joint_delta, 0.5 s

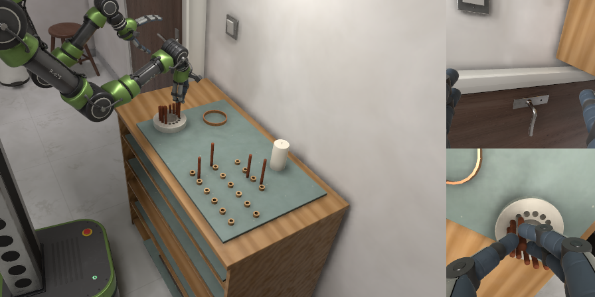R joints -25 28 79 14 -73 160, 618 61 1000, -5 -1 -100, -69 -72 4, 2, tips 0 -10 146, 12 6 146, -12 12 147. L joints 12 2 132 0 -106 0, 576 328 1161, 91 19 -38, -37 -8 -93, 126, tips 0 75 145, 12 -74 147, -12 -74 147. Torso joints 731. Base. Camera 229 -1209 1825, 33 70 -63, 93 -37 6

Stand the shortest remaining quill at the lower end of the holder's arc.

R499500498501504501498t500501499i500501500m500497499 B500500500
